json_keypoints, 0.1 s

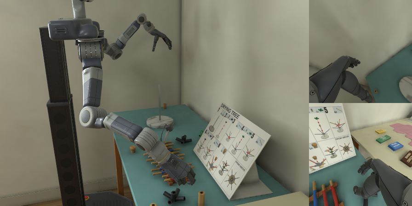R 412 -580 94, 26 45 -85, 69 -70 -15, 42, tips 15 18 124, 23 76 125, 6 76 125, -10 40 66, -21 39 60. L 518 362 470, 6 -5 -100, -100 -2 -6, 96, tips 15 12 123, 21 -106 124, 4 -106 125, -13 -107 122, -28 -104 102. Base. Camera 158 -1484 718, 15 94 -32, 99 -17 -3
{"right": {"points": [380.9, -633.6, 197.0, 390.8, -558.1, 99.2, 434.2, -601.9, 89.6], "thumb": [15.0, 18.2, 124.3], "index": [23.4, 75.5, 125.2], "middle": [6.0, 75.8, 125.0], "ring": [-9.8, 40.3, 66.3], "little": [-21.5, 39.0, 59.6]}, "left": {"points": [511.4, 368.0, 590.1, 460.5, 361.5, 467.1, 576.3, 363.3, 473.8], "thumb": [15.1, 12.0, 123.1], "index": [21.1, -105.7, 124.2], "middle": [4.0, -106.2, 125.3], "ring": [-12.5, -106.9, 121.5], "little": [-28.1, -104.4, 102.2]}, "base": [0.0, 0.0, 0.000]}

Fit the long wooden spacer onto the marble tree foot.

{"right": {"points": [370.2, -634.6, 211.3, 389.8, -563.5, 111.7, 427.0, -612.7, 103.2], "thumb": [15.1, 18.3, 124.4], "index": [23.5, 74.8, 125.3], "middle": [6.0, 75.2, 125.2], "ring": [-9.9, 40.6, 66.4], "little": [-20.4, 39.0, 59.6]}, "left": {"points": [511.6, 368.1, 590.0, 460.6, 361.5, 467.1, 576.4, 363.3, 473.7]}, "base": [0.1, 0.0, 0.000]}
